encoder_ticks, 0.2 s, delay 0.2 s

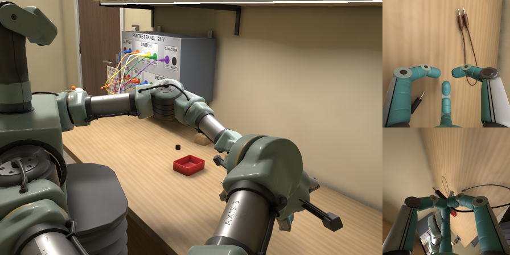R joints 97 82 -77 124 -103 62 41, 489 -306 219, 66 46 -60, -75 37 -54, 0, tips 0 -6 131, 9 3 134, -9 4 133. L joints 101 -11 -113 69 -138 114 91, 584 -22 50, 39 46 -80, 52 61 60, 24, tips 0 20 133, 18 -10 132, -17 -10 133. Torso joints 238. Base. Camera 90 -725 533, 39 87 -31, 92 -39 5
3150,2985,1176,3458,876,2755,2510,0,0,-6,131,9,3,134,-9,4,133,3201,1925,761,2837,482,3346,3080,24,0,20,133,18,-10,132,-17,-10,133,238,0,0,2048

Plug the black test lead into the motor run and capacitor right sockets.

3147,2937,1179,3474,831,2758,2570,0,0,0,126,-5,-3,122,6,-3,121,3209,1979,757,2902,477,3347,3104,24,0,20,133,18,-10,132,-17,-9,133,238,-1,-16,2037
